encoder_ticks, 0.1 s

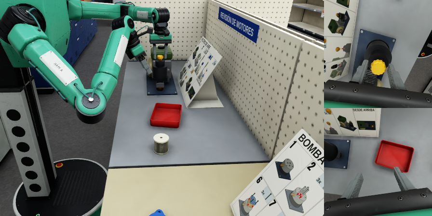R joints 47 31 -43 127 -135 109 49, 533 -134 229, 43 12 -89, 24 -97 -1, 72. L joints 82 31 -81 95 -97 96 -22, 608 120 205, -1 1 -100, -100 -9 1, 45. Torso joints 732. Base. Camera 526 -1236 614, 6 88 -47, 100 -7 1
2588,2406,1554,3496,516,3291,2604,72,2977,2399,1127,3126,949,3137,1799,45,732,0,0,2048

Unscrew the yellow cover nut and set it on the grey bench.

2588,2406,1554,3496,516,3291,2604,72,2986,2399,1116,3126,952,3131,1483,45,732,0,0,2048
